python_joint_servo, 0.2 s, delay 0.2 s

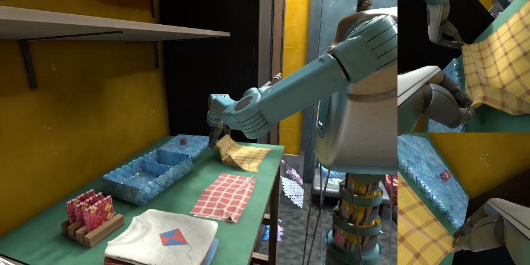R joints 47 42 -65 103 7 -75 61, 538 -253 871, 14 -25 -96, 98 -6 16, 0, tips 15 40 126, 22 51 126, 4 48 126. L joints 61 9 -72 73 51 -51 -15, 537 -49 874, 21 8 -98, -34 94 0, 0, tips 14 -35 124, 21 -49 125, 5 -46 125. Torso joints 349. Base. Camera 169 944 1258, 38 -88 -30, -92 -38 -5
right.servo_j([0.812, 0.729, -1.129, 1.795, 0.119, -1.311, 1.069])
right.gripper.move(0.000)
right.move_thumb(0.015, 0.040, 0.126)
right.move_index(0.022, 0.051, 0.126)
right.move_middle(0.004, 0.048, 0.126)
left.servo_j([1.067, 0.163, -1.254, 1.272, 0.893, -0.897, -0.269])
left.gripper.move(0.000)
left.move_thumb(0.014, -0.035, 0.124)
left.move_index(0.021, -0.049, 0.125)
left.move_middle(0.005, -0.046, 0.125)
torso.move(0.349)
base.move(0.000, 0.000, 0.000)

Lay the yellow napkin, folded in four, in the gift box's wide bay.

right.servo_j([0.816, 0.599, -1.144, 1.518, 0.011, -1.178, 1.097])
right.move_thumb(0.016, 0.054, 0.121)
right.move_index(0.021, 0.044, 0.123)
right.move_middle(0.005, 0.043, 0.123)
left.servo_j([1.055, 0.041, -1.264, 0.974, 0.824, -0.740, -0.329])
left.move_thumb(0.016, -0.044, 0.121)
left.move_index(0.020, -0.041, 0.122)
left.move_middle(0.005, -0.044, 0.124)
